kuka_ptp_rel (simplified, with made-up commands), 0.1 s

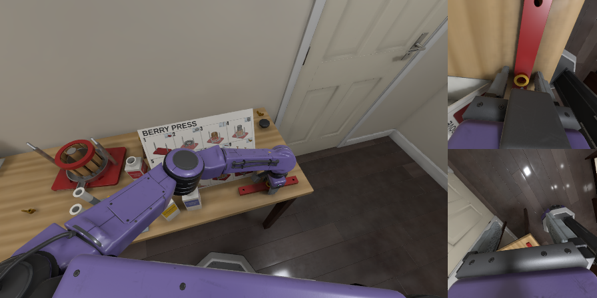R joints 147 68 29 54 -32 -117 -71, 450 -670 353, 0 0 -100, -100 6 0, 94. L joints 72 -19 71 46 -70 -82 19, 461 -153 16, 0 0 -100, -95 -30 0, 56. Torso joints 801. Base. Head 6 54. Camera 123 6 727, 58 6 -81, 10 -100 0

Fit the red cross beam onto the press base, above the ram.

R: PTP_REL {A1 -0.05, A2 -0.01, A3 0.01, A4 -0.05, A5 0.02, A6 0.01, A7 -0.04}
L: PTP_REL {A1 0.07, A2 0.04, A3 -0.03, A4 0.13, A5 -0.01, A6 0.03, A7 0.04}
L: GRIP(16.9)
